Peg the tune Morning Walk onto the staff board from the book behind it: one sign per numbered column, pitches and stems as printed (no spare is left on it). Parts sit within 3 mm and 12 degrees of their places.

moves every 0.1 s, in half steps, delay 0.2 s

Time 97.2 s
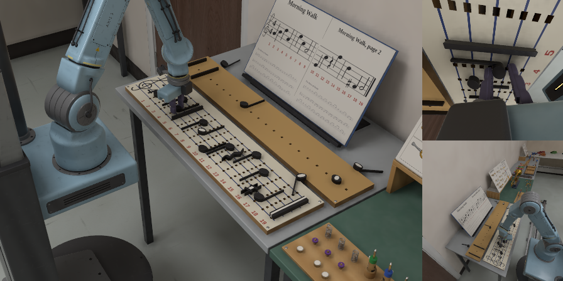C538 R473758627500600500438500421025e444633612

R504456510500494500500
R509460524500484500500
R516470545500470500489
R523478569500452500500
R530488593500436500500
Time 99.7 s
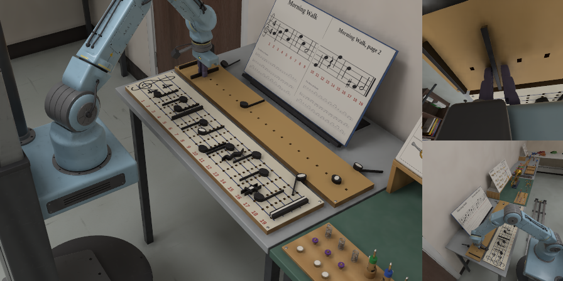C538 R490758678500600500554500416009e455652629

hold
R500498500
R500480500
R500460498
R501456486
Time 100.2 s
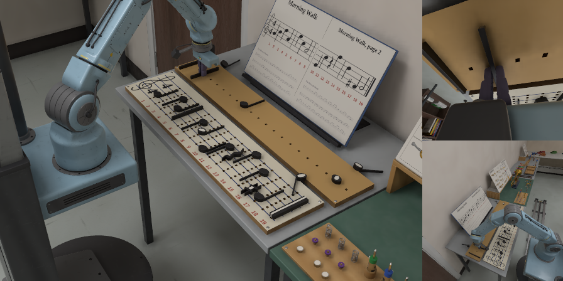C538 R490755678500600500554500416006e455651629

R501464468
R505472442
R506480420
R506488400
R507492386
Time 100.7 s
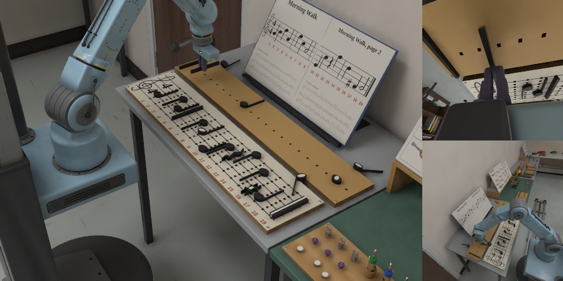C538 R491747666500600500554500416006e453642619

R507496382
R507498380
R507498380
R507498380
R507498382
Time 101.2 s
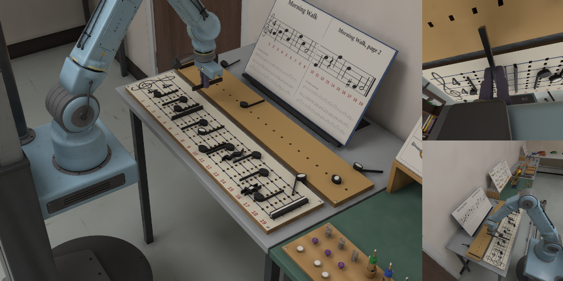C538 R493746635500600500553500416006e453632601

R507500382
R507512382
R507524384
R507524398
R506522414498500498500
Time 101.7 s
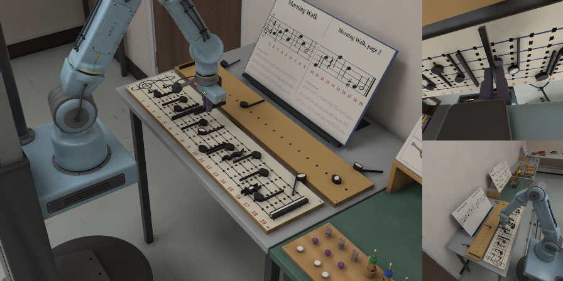C538 R495748603500600500554500416006e455629585

R505522440
R504522460
R501514482500500500500
hold
R500500500
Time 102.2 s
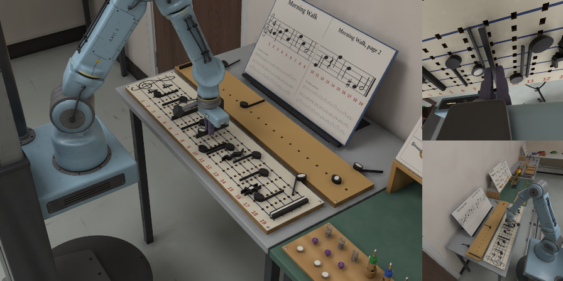C538 R496754588501600500554499416006e459631578

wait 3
R500502500
R502504500
R502506500500498500500
R500510500
R500512500
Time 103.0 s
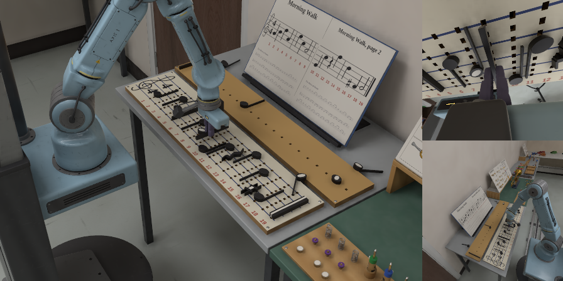C538 R497754588501600500554499416006e460631578

R500510500
R500510500
R500510500
R500510500
hold
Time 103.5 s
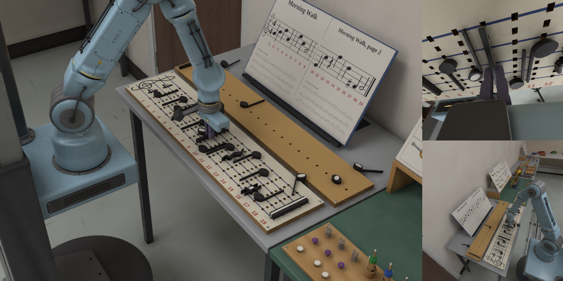C538 R497757588501600500555499416006e463633579

hold
R500502500500500500510
R500502500500500500506
hold
hold
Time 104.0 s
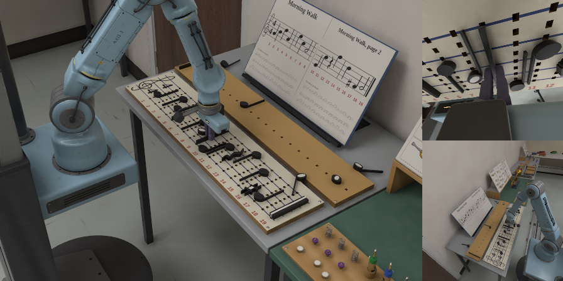C538 R497758588501600499555499416014e463633579

R500496500
R500478500
R498460504
R499450516500492500500
R500450534500482500516
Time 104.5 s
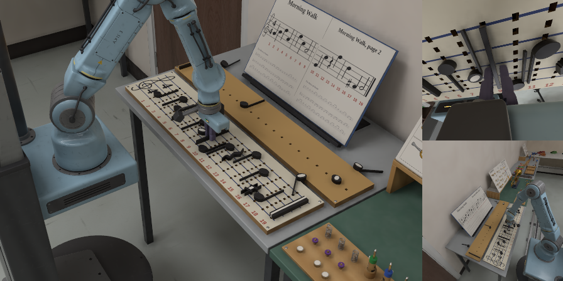C538 R496754588501600500554499416012e459631578

R501460560502470500500
R500476584502458500500
R501486606500446500500
R505490616500442500500
R507494622502440500500
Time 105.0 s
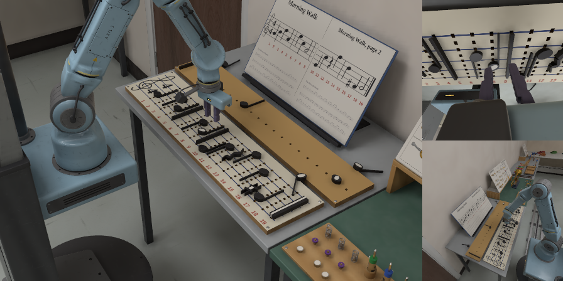C538 R497745603501600500575499434028e454628583

R509498623502440500500
R509498623502440500500
R511500623502442500500
R513500623502442500500
R515500623502442500500
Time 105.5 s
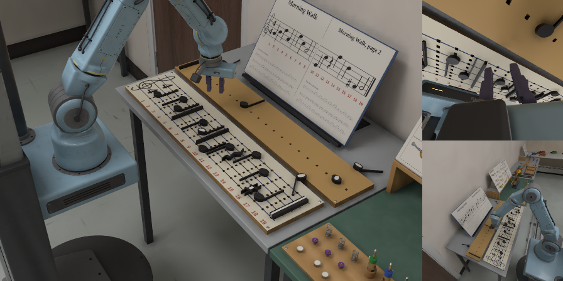C538 R499743636501600501599500484028e460635596

R517500621502444500500
R519502621502444500500
R521508623502444500500
R519512617502448500500
R517516605502454500500
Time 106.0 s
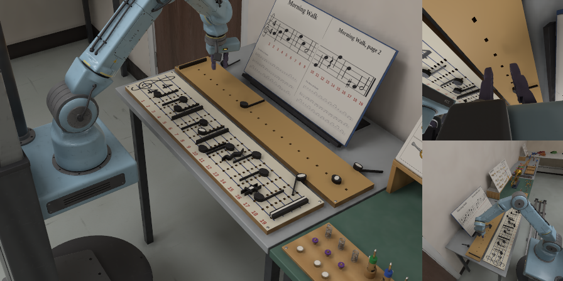C538 R503743670499600502593500538028e469650612

R516520587502460500500
R513524561500472500500
R510524536500484500500
R505516518
hold
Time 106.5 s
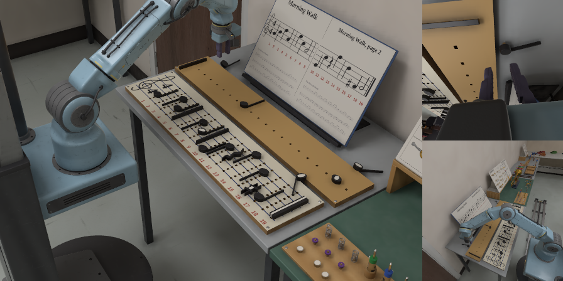C538 R507749694498600502572500569028e473667626

hold
R502518500502500500500
R504534502
R504536502
R502524502
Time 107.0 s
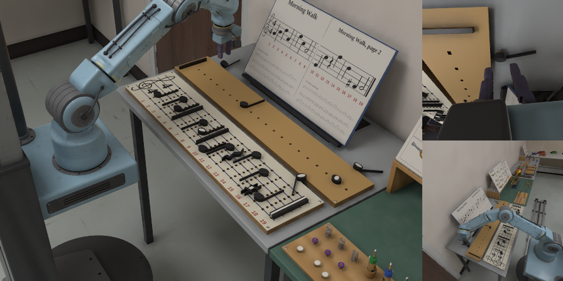C538 R507752694498600503572500570028e475670627

R504514502
R504508502500500500490
R502502502
hold
hold
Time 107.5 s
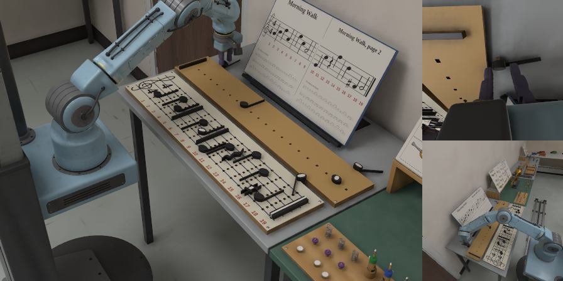C538 R508757695498600503572500569021e475673628

R500500500500500500495
hold
R500496500
R500472500
R498448498500502500500
